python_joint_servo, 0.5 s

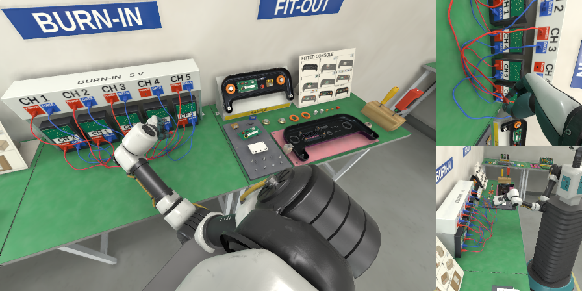R joints 23 -9 92 -48 -72 -16, 537 -307 169, -3 -72 -70, 100 -4 -1, 1, tips 15 35 124, 16 57 126, 6 45 63, -10 43 56, -22 41 51. Torso joints 370. Base. Head -49 49. Camera 54 -61 688, 42 -50 -76, -75 -66 2
arm.servo_j([0.399, -0.164, 1.604, -0.841, -1.258, -0.283])
arm.gripper.move(0.001)
arm.move_thumb(0.015, 0.035, 0.124)
arm.move_index(0.016, 0.057, 0.126)
arm.move_middle(0.006, 0.045, 0.063)
arm.move_ring(-0.010, 0.043, 0.056)
arm.move_little(-0.022, 0.041, 0.051)
torso.move(0.370)
base.move(0.000, 0.000, 0.000)
head.move(-0.851, 0.848)

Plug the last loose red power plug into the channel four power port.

arm.servo_j([0.458, 0.000, 1.744, -0.264, -1.225, -0.785])
arm.gripper.move(0.000)
arm.move_thumb(0.017, 0.052, 0.118)
arm.move_index(0.019, 0.039, 0.119)
arm.move_little(-0.021, 0.041, 0.051)
